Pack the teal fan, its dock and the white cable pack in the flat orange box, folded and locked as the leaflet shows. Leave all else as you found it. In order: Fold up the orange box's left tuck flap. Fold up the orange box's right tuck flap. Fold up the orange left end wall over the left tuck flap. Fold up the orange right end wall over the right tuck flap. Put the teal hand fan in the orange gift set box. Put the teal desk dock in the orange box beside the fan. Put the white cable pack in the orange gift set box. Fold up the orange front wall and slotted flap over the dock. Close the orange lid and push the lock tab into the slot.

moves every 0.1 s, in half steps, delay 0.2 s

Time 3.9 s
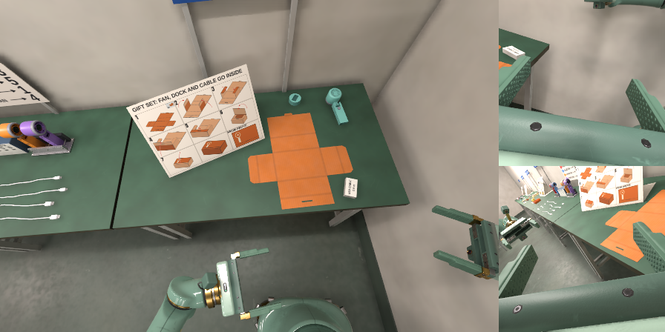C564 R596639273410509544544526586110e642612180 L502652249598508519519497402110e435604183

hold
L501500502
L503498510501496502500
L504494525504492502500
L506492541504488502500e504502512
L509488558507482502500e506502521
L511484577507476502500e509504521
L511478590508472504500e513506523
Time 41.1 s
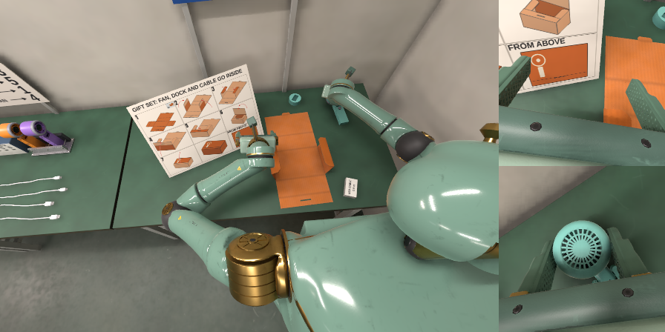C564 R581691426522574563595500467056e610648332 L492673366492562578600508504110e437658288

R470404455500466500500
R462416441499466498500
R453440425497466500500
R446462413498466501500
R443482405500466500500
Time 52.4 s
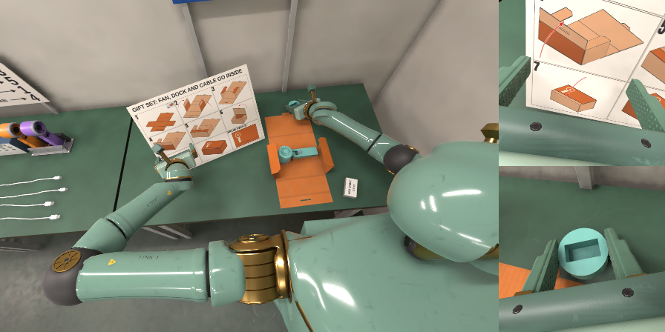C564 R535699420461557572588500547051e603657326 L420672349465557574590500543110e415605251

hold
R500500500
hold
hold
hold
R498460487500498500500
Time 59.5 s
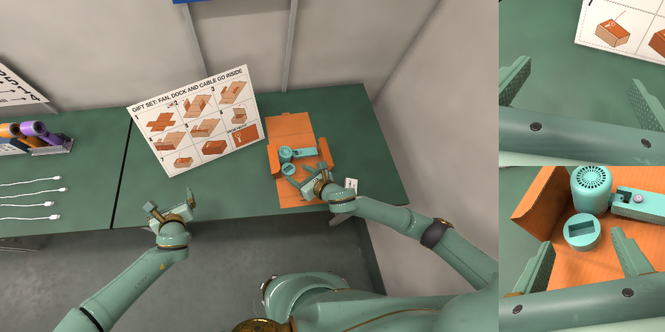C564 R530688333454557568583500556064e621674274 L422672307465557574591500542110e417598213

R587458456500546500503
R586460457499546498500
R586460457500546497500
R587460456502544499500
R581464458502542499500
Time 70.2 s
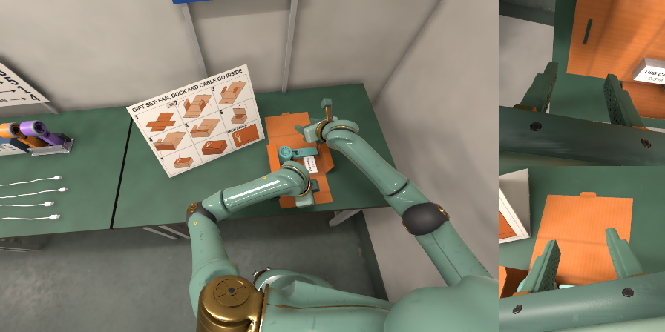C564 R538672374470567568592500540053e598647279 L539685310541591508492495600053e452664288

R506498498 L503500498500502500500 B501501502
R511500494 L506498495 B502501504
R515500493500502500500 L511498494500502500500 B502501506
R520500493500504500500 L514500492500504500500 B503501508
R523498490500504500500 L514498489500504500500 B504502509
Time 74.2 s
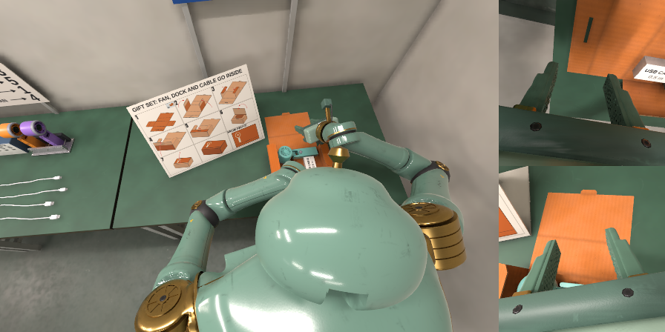C564 R538672374470567568592500540053e620658313 L539685310541591508492495600053e454668290

R517498492 L511498492502504499500 B503501507
R514500495500502500500 L508500494 B502501505
R509498496 L505498494 B501501503
R505498496 L505498496 B501500502
hold
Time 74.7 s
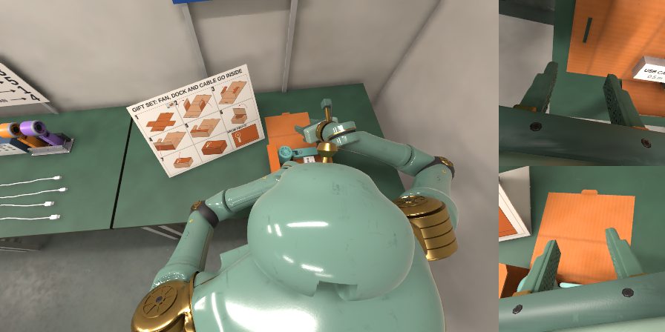C564 R538672374470567568591500540053e621655315 L538685310542591508492494600053e453668290

hold
hold
hold
R501504512486516508500
R501510524474532515500
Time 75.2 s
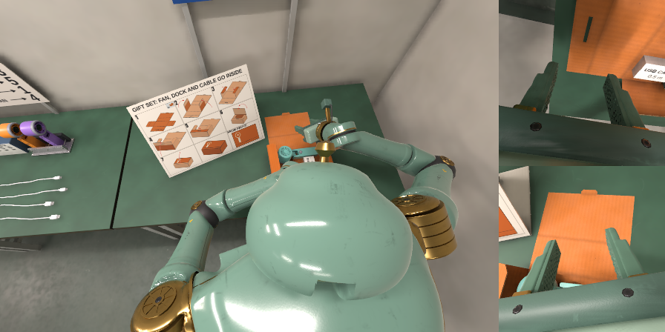C564 R538672374470567568591500541053e621655315 L539685310542591509492494600053e454668290

R499512528468538517500
R501512527466538518500
R502512526466540518500
R501512524468540517500
R499510526468538517500
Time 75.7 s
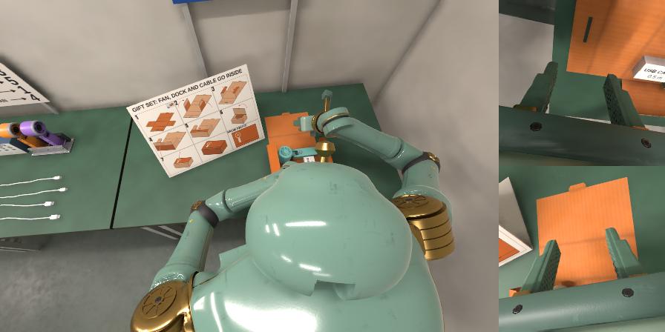C564 R538675379477578559597518514053e614657321 L539685310542591509492494599053e454668290

R499510526468538517500
R499510526468538517500
R497510525468538517500
R497510525468538517500e469494521
R497508525468538517500e470494520
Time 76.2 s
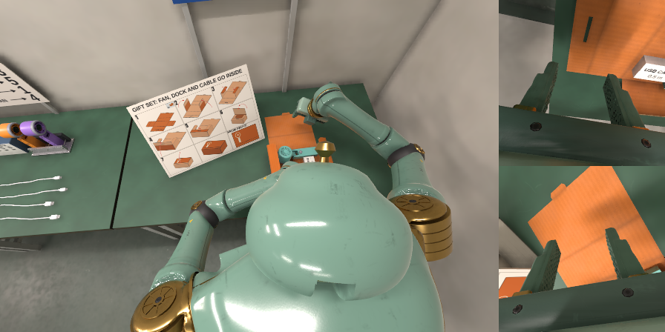C564 R538679386481590539590532471053e605656328 L539685310542591509492494599053e454668290

R497508525467538520500e473490521
R498508527469540519500e475488519
R497508525468540517500
R497506525468538517500
R495506526469538519500
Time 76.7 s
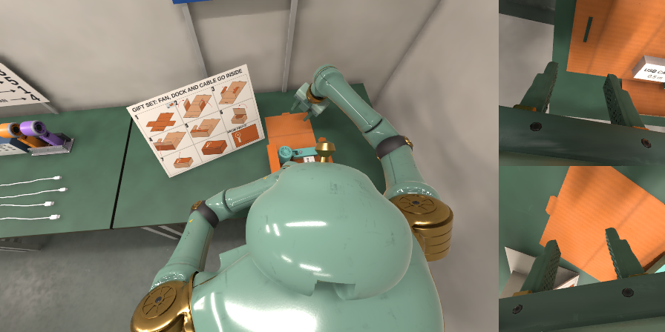C564 R537682394475595518567530432053e597653334 L539685310542591509492494599053e454668290

R495506526469538519500
R495506526469538519500
R495504529469538519500
R495504529469538519500
R495504526472536516500
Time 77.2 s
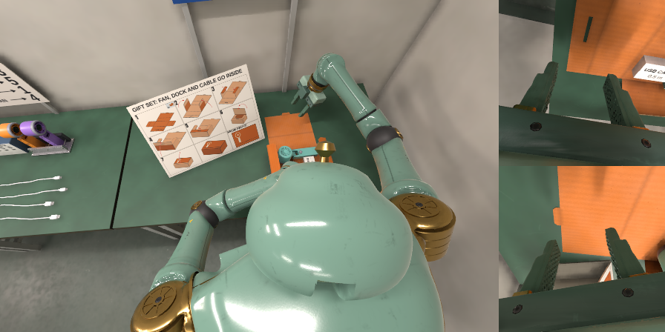C564 R536684401462593499533512407053e589649339 L539685310542591509492494599053e454668290

R497502515482524509500
hold
hold
hold
R505534494 L496534501500498500500
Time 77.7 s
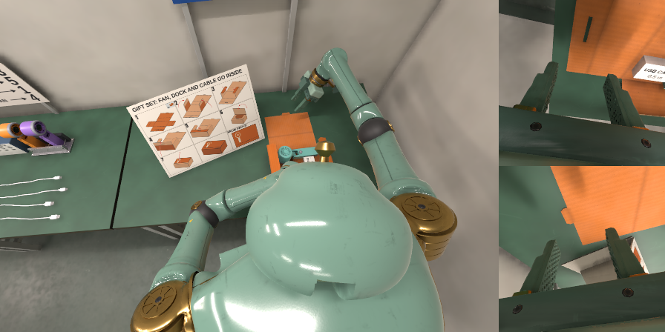C564 R534685406451586490509494401053e582644342 L539685310542591509492494599053e454668290

R507566490 L494564502500496500500
R506566491 L494566502
R504548495 L497548500500498500500
R502534496 L499534498
R502524499 L499522498e501516482
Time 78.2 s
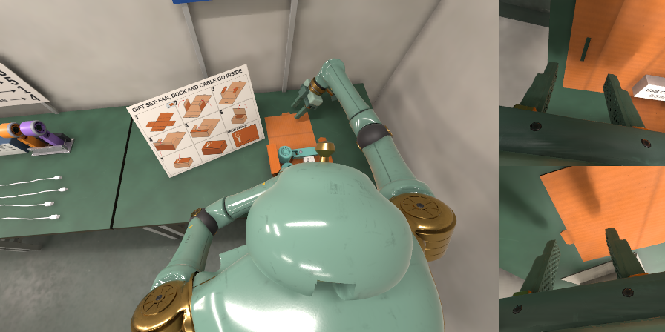C564 R536695405451587491509494401053e583649340 L538695310541591509490494599053e452673285

R500512500 L499512498e500512487
R499504498
hold
hold
hold
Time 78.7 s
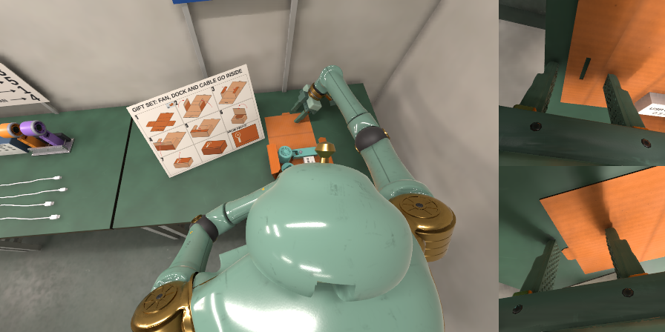C564 R536701404451587491509495401052e582651339 L537701310541591509490494599053e452676281

hold
L500498503
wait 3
R499506498 L500504500
R499508498 L500508500
L500508500
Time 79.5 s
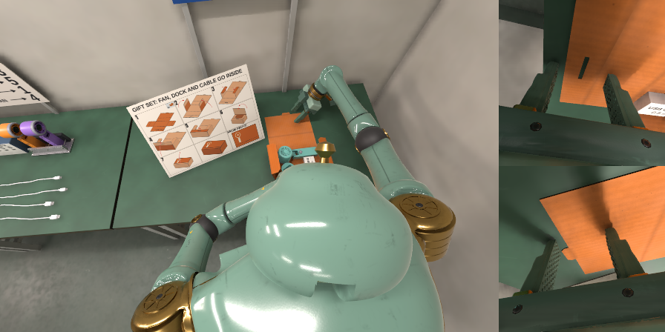C564 R536701404451587491509495401052e582651339 L537701310541591509490494599053e452676281

hold
L500506500500500500500
hold
R500508497 L498506501
R500506490 L496504508
R499504483 L492504516
R501502482 L492502516
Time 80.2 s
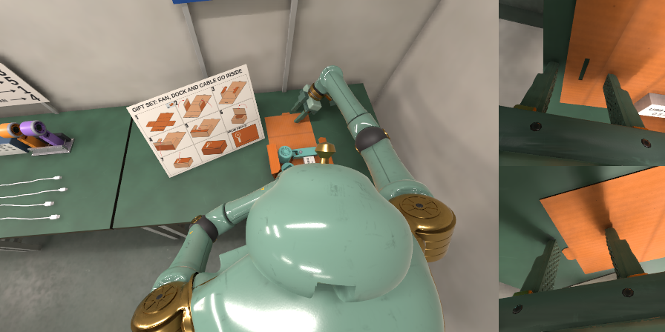C564 R536701404451587492509496401052e582651339 L537701310542590509490495599053e452676281

R499500486497498500500 L495500514
R498494491 L497496510
R499490496 L496492505503498500497
R500492503497500500497 L498492497
R498498511 L499496488
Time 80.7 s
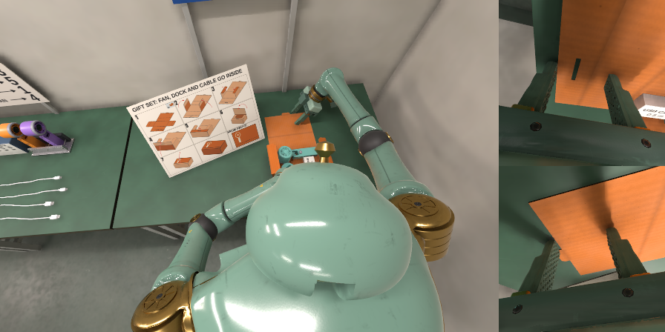C564 R536700402451587492509496401055e585653337 L537701312542590508490496599055e451675282

R499504508 L500504490
R500508500 L500510497
R501508492 L501508504
R500504487 L500504510
R502502489 L500502513
